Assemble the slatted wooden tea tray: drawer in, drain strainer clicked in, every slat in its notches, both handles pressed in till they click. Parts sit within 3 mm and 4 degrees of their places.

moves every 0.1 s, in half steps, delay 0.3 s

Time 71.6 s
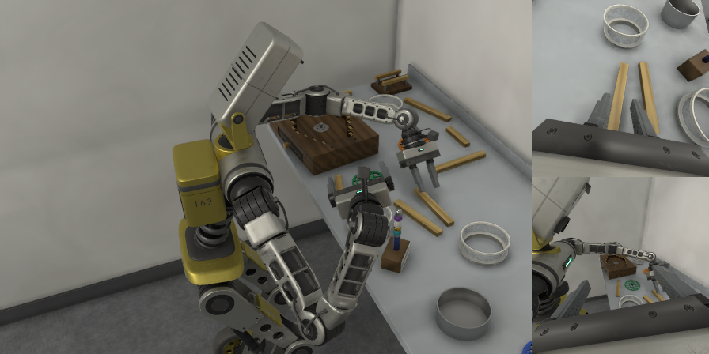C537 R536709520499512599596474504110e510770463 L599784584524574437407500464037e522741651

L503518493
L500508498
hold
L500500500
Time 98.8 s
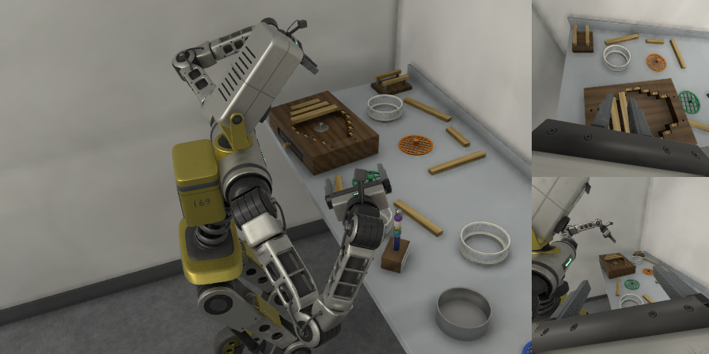C537 R533709516503512599597474500110e505770460 L528738701567574503504500400026e422718691

B500500450
L502500500 B500500444
B500500438
B500500433
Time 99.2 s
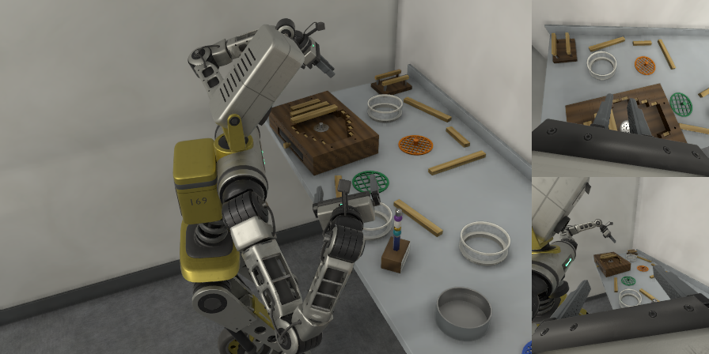C537 R527709508514512598596474489110e491770455 L542738692567574495493500400026e439718694

B500500429
B500500426
B500500423
L500500498 B500500419
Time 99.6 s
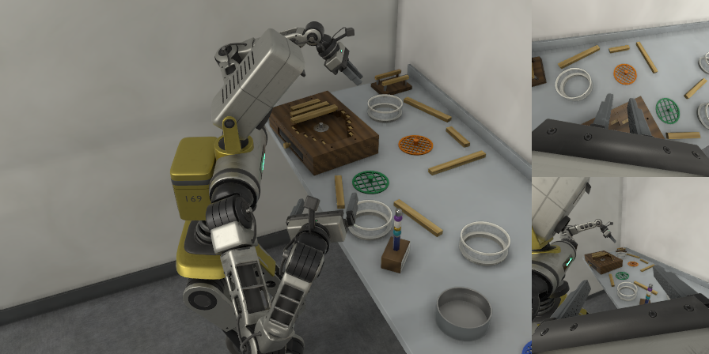C537 R514709495532512594592474472110e468770449 L564738673565574483474500403026e463718694

B500500417
B500500415
R498500500 B500500415
B500500414
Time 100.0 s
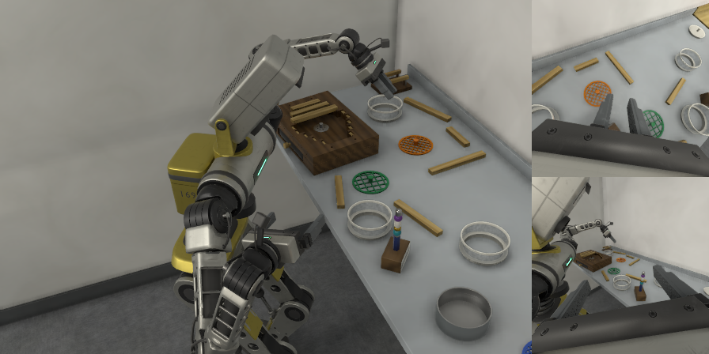C537 R495709482553512584583474451110e439770449 L585738644559574468453500412026e493718688

B500500414
B500500415
B500500416
B500500418
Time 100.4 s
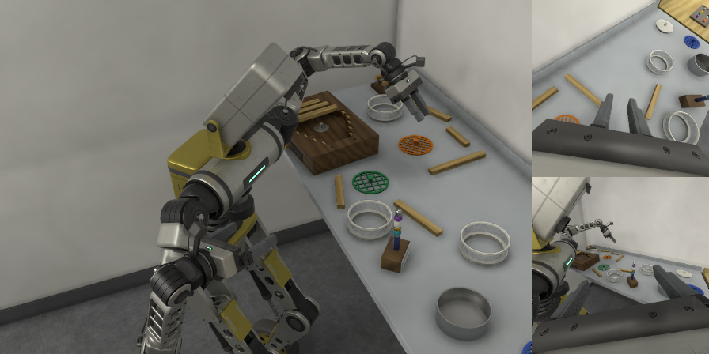C537 R472709474573512568568474431110e409770456 L600738608549574455432500427026e522718673

B500500421
B500500424
B500500427
B500500431
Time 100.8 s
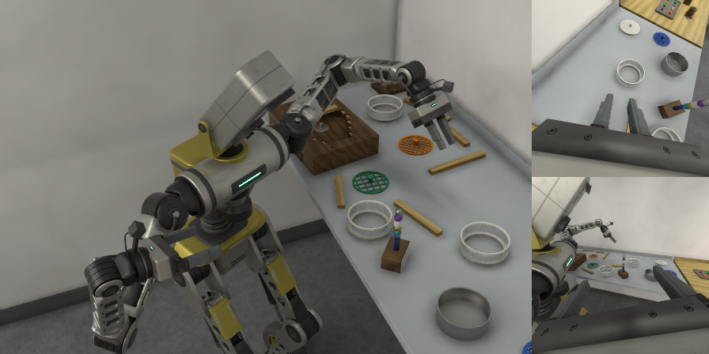C537 R448709472587512548549474417110e383770470 L605738570536574444416500446026e545718653

B500500436
B500500441
R502500500 L502500502 B500500446
B500500452
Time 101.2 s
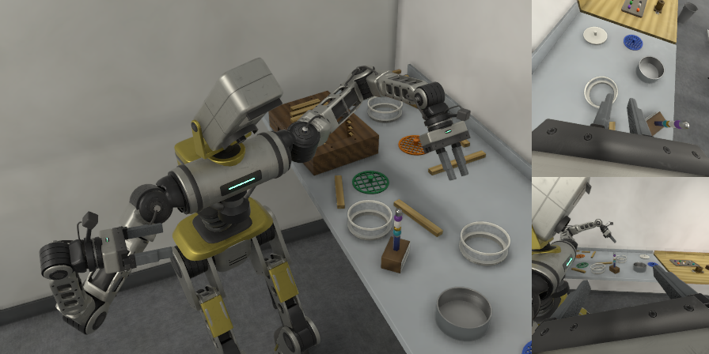C537 R428709475595512528530474408110e365770486 L602738538524574437406500465026e561718632

B500500459
B500500465
B500500472
L500500502 B500500478
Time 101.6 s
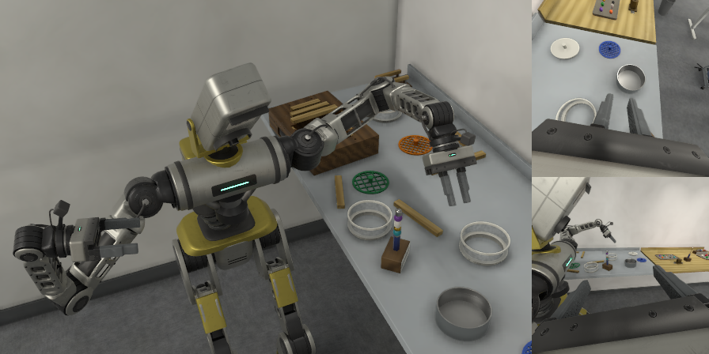C537 R414709480598512513516474405110e354770500 L596738515514574435402500480026e569718616

B500500485
R502500498 L500500502 B500500493
B497500498
B489500500
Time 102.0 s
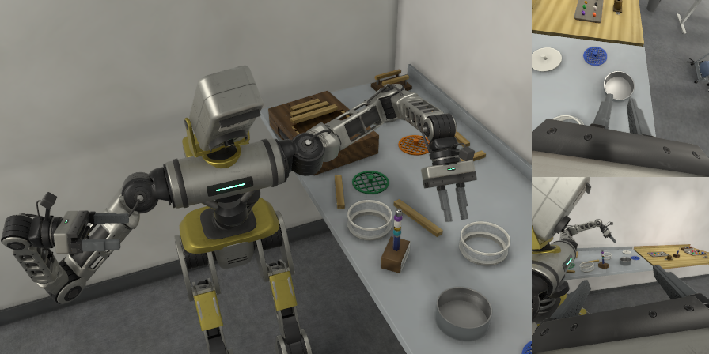C537 R407709483599512505508474404110e349770507 L591738504509574434401500488026e572718608

B478500500
B466500501
B456500501
B448500500
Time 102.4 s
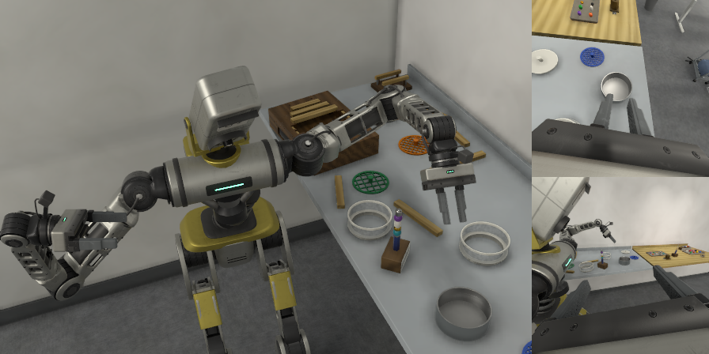C537 R406709486599512505508474404110e348770511 L590738506508574434401500488026e571718612

B441500500
B436500500
B433500500
B432500500
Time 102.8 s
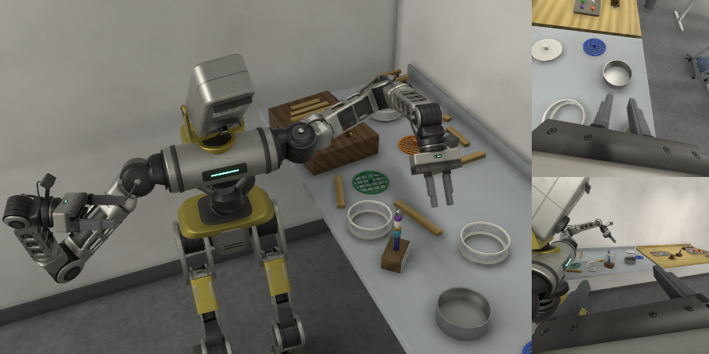C537 R401709505599512505508474404110e343770532 L586738525508574434401500488026e566718633

B433500501
B436500501
R500500500 B441500500
B447500500
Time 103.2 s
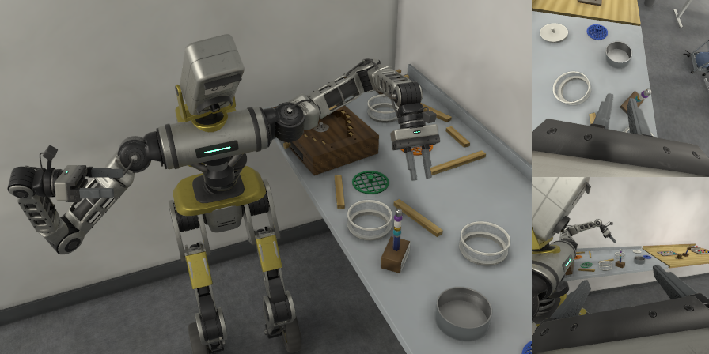C537 R393709536599512505508474404110e336770560 L578738557508574433401500488026e559718661

B455500500
B465500501
B475500500
B486500500
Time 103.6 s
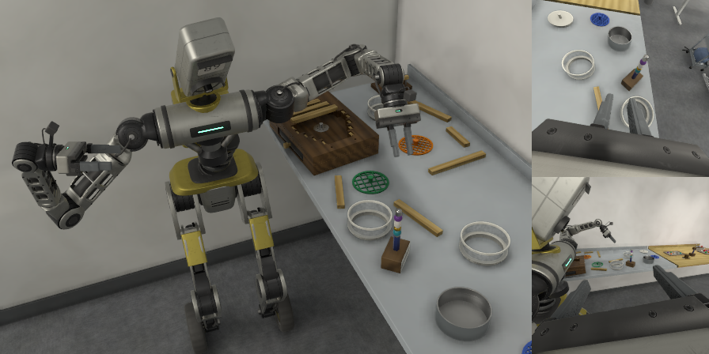C537 R388709557599512505508474404110e330770582 L572738577508574433401500488026e553718683

B496500502
B501500512
B501500525
L503500504 B500500539
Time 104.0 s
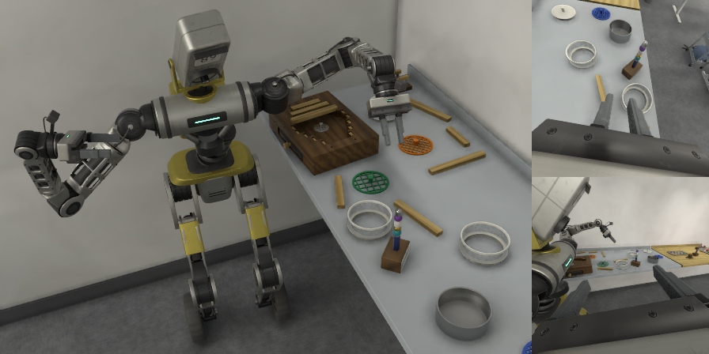C537 R386709566599512505508474404110e328770589 L570738587509574433401500488026e551718691

R502498502 B499500551
B499500561
L500500502 B500500568
B500500573
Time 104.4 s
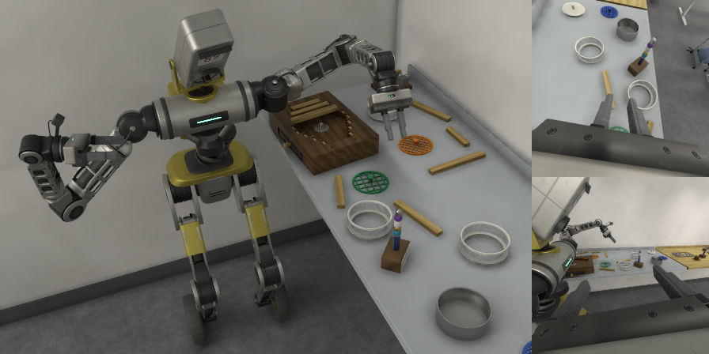C537 R393709562598512513516474405110e335769578 L575738598514574434402500479026e546718703

B500500576
R500500500 B500500576
B500500572
B500500565
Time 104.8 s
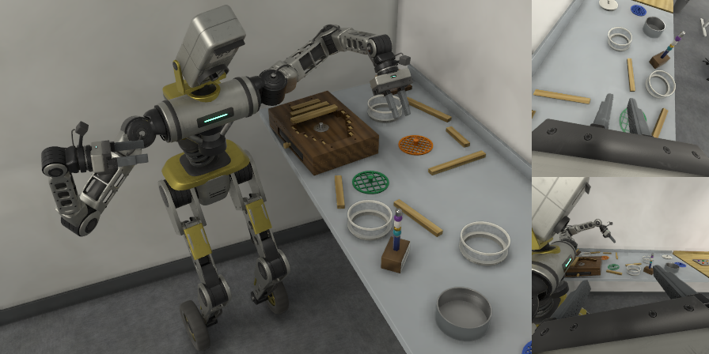C537 R415709555593512536538474411110e353769559 L584738634529574439410500457026e532718726

B500500557
B500500547
L500500498 B500500534
B500500520
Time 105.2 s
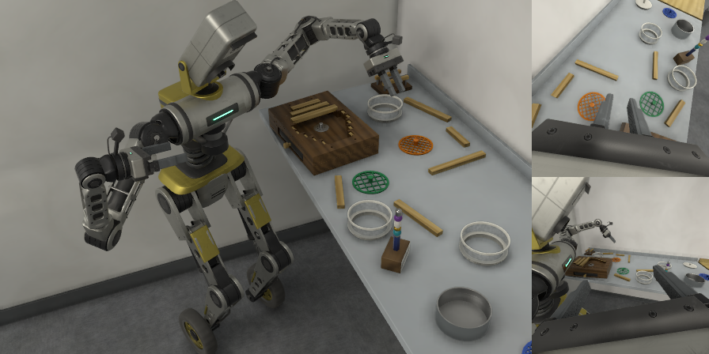C537 R434709554584512554555474420110e372769546 L584738664540574446420500440026e515718744

L499500496
R498500498
hold
R498500500
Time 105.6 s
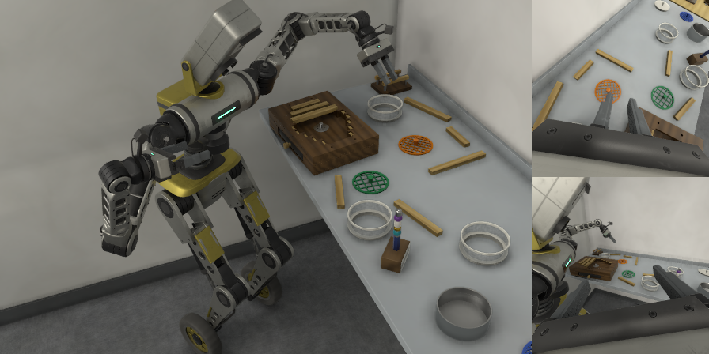C537 R441709554580512559560474424110e380769542 L583738674544574449424500435026e508718750

hold
hold
L508504515
L517510532500500500503
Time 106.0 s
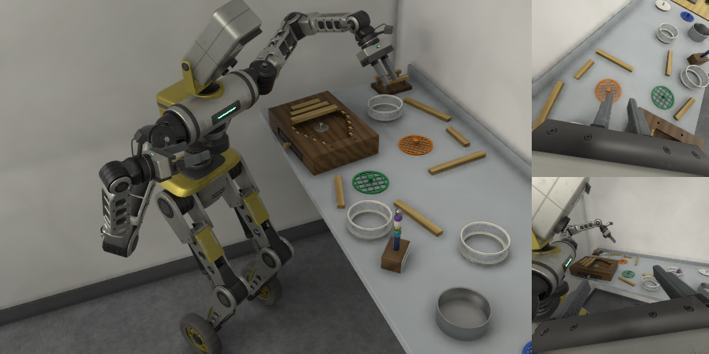C537 R441709554580512559560474424110e380769542 L583738674544574449424500435026e509718750

L525516551500502500500
L532522566
L540526579500502500500
L545528587500502500503
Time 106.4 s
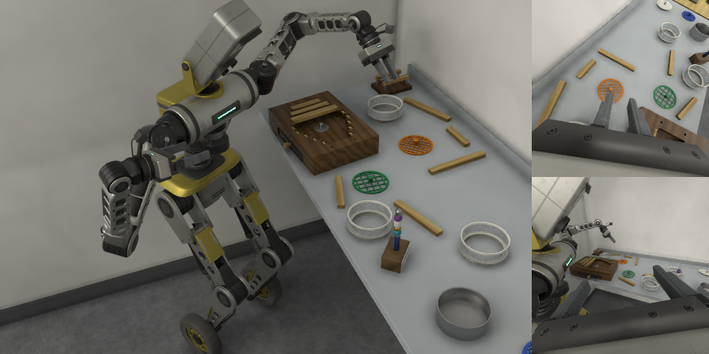C537 R441709554580512559560474424110e380769542 L585739678544574449424500435029e507718751

L545528591
L545530591500502500500
L545530591
L547530588500502498504
